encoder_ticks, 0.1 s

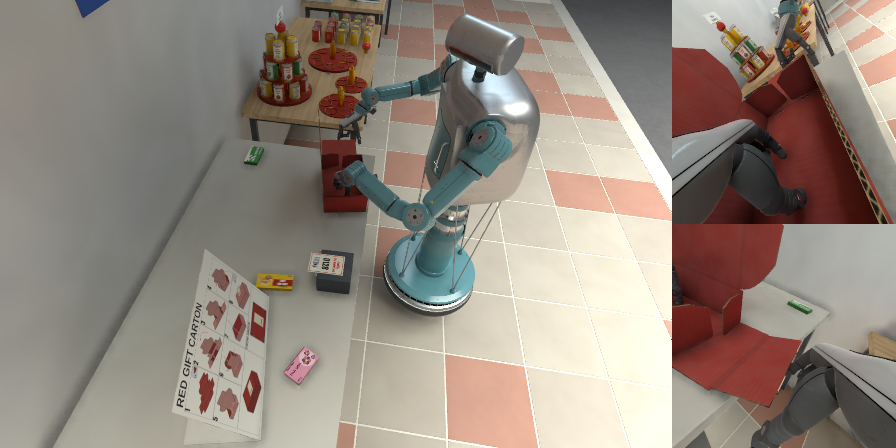R joints 8 51 -14 103 62 -50 17, 451 -301 798, -8 39 -92, 100 8 -5, 57, tips 16 -3 125, 16 96 126, 6 43 74. L joints 44 22 -52 90 50 -61 -16, 488 36 797, 1 0 -100, -46 89 -1, 31, tips 16 -16 124, 16 -81 125, 6 -44 73. Torso joints 300. Base. Camera 555 1197 1912, -3 -66 -75, -100 0 4
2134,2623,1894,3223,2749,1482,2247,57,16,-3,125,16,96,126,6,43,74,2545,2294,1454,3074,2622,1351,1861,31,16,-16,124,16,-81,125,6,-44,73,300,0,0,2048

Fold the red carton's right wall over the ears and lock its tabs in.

2149,2612,1888,3232,2743,1470,2264,56,15,-2,124,15,94,125,6,43,75,2529,2296,1450,3054,2624,1374,1842,42,16,-8,125,15,-85,126,6,-44,72,300,0,0,2048
